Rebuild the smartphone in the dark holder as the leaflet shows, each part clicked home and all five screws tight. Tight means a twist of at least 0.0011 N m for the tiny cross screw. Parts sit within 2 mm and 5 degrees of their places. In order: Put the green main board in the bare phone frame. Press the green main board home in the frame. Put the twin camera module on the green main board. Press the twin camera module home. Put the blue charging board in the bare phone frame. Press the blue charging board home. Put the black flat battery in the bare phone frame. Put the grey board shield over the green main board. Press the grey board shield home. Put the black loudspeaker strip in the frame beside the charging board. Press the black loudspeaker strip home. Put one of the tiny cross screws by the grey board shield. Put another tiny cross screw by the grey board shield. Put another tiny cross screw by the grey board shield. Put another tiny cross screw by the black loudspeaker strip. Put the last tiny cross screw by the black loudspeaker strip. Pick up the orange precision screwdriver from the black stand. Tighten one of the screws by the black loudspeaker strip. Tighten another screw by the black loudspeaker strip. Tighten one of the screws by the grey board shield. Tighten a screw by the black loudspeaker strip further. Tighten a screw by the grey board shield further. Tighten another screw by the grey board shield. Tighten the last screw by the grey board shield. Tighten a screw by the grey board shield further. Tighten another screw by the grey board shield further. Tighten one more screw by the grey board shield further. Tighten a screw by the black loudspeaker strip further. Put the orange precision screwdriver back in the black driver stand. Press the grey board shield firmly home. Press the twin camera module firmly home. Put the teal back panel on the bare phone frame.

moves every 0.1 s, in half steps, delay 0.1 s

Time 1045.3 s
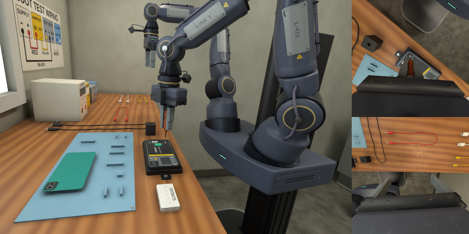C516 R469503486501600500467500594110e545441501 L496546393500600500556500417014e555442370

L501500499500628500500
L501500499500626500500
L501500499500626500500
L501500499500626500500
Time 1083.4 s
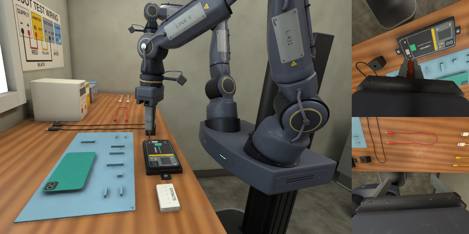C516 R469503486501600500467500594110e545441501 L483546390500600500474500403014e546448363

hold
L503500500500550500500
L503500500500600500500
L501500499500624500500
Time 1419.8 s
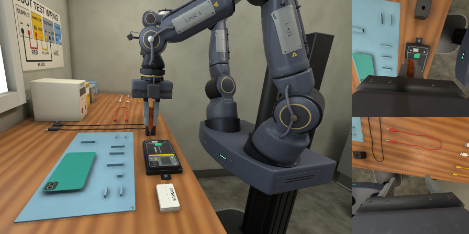C516 R467511485500600500454500589080e543441500 L484542387500600500590500544013e551444387

L500504511500400500500
L500504511500408500500
L500504508499420501500
L500504506499440501500
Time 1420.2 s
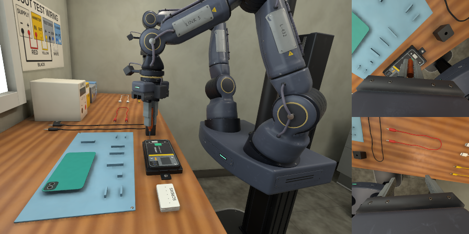C516 R467511485500600500454500589080e543441500 L484543389500600500545500589013e551446396

L501506504501460501500
L503504503501478501500
hold
hold
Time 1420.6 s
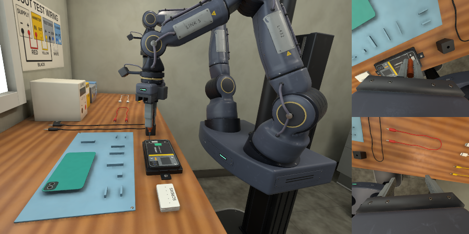C516 R467511485500600500454500589080e543441500 L484544390500600500527500596013e551446399

hold
L501502499
L501506499
L501506499
hold
L503500500
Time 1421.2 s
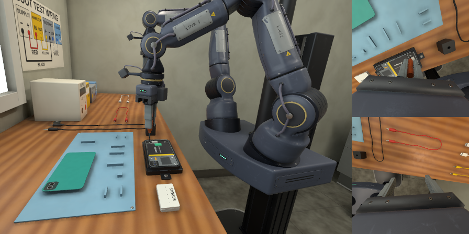C516 R467511485500600500454500589080e543441500 L483545390500600500527500596013e550447399

hold
hold
L501500499
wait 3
L501500499500500500500
hold
hold
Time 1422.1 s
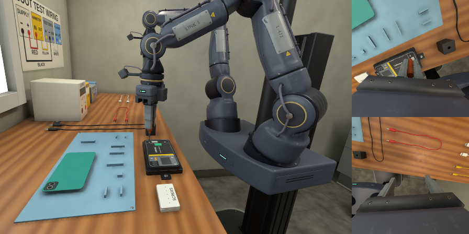C516 R467511485500600500454500589080e543441500 L483545390500600500527500596013e550447399

L504500499500550500500
L504500499500600500500
L503500497500626500500
L503500497500626500500
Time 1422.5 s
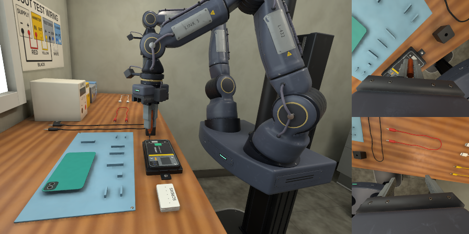C516 R467511485500600500454500589080e543441500 L483545390500600500574500567013e550445392

L503500497500624500500
L501500499500624500500
L501500499501624499500
L501500499501626499500
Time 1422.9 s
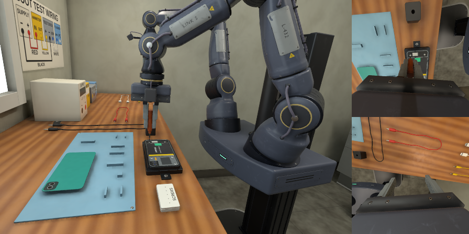C516 R467511485500600500454500589080e543441500 L483545390500600500599500486013e549444382

L503500500500628500500
L503500500500624500500
L503500500500626500500
L501500499500626500500
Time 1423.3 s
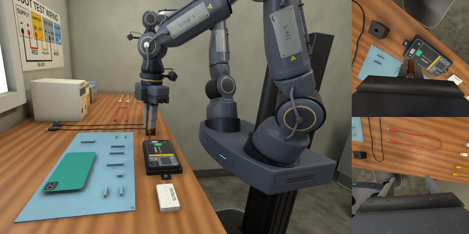C516 R467511485500600500454500589080e543441500 L483545390500600500550500413013e548445374

L501500499500626500500
L503500500500626500500
L503500500500626500500
L503500500500624500500
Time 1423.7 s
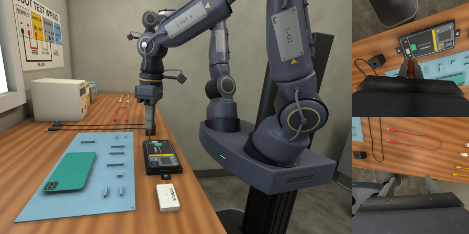C516 R467511485500600500454500589080e543441500 L483545390500600500464500407013e547447366

L503500500500626500500
L503500500500628500500
L503500500500626500500
L503500500500626500500
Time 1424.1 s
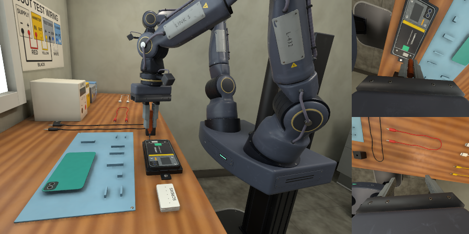C516 R467511485500600500454500589080e543441500 L483545390500600500405500470013e545449359

L503500500500626500500
L503500500500626500500
L503500500500624500500
L501500499500626500500
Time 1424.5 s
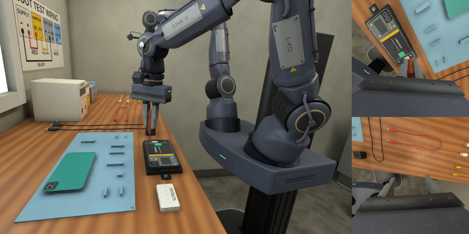C516 R467511485500600500454500589080e543441500 L484545390500600500416500555013e543452353

L501500499500628500500
L501500499500626500500
L501500499500624500500
L501500499500618500500
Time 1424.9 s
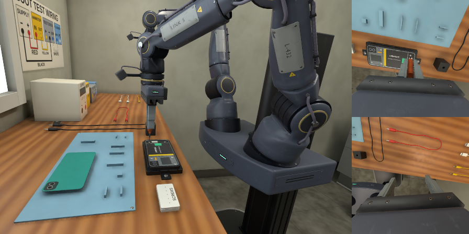C516 R467511485500600500454500589080e543441500 L483545390500600500492500600013e541456347

L503500500500576500500
L503500500e500502497
Le501498504
hold
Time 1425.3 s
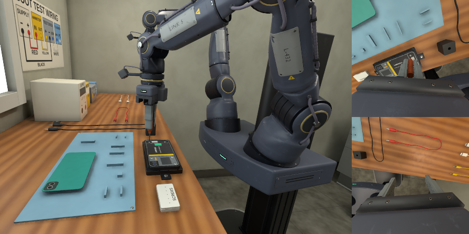C516 R467511485500600500454500589080e543441500 L483545390500600500525500597013e541457345

hold
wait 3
L503494500
L503486500500496500500
L503482500501472501500
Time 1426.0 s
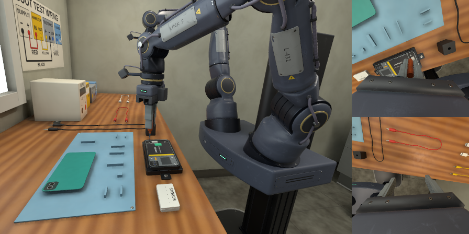C516 R467511485500600500454500589080e543441500 L484544390500600500524500597013e541457345

L506484500500444500500
L508490500500420500500
L510492501500406500500
L510494501500396500500
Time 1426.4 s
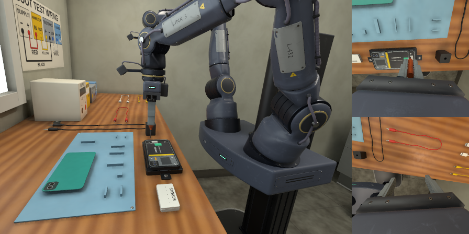C516 R467511485500600500454500589080e543441500 L485542390500600500474500597013e544453348

L509494503500394500500
L509496503500396500500
L510496501500396500500
L510498501500396500500
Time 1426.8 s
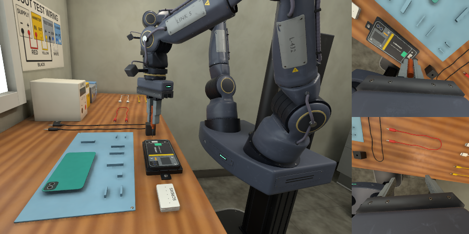C516 R467511485500600500454500589080e543441500 L486542390500600500416500554013e547450353

L510498501500394500500
L510498501500396500500
L510498501500398500500
L510498501500396500500
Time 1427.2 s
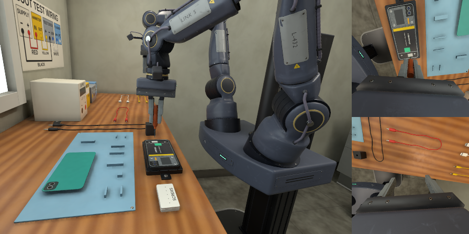C516 R467511485500600500454500589080e543441500 L488541391500600500402500482013e549447358

L510498501500394500500
L510498501500394500500
L510498501500398500500
L510498501500396500500
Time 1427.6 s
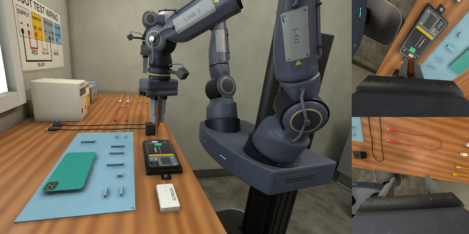C516 R467511485500600500454500589080e543441500 L489541391500600500439500421013e552445362

L510500501500394500500
L510500501500396500500
L510500501500396500500
L510498501500398500500
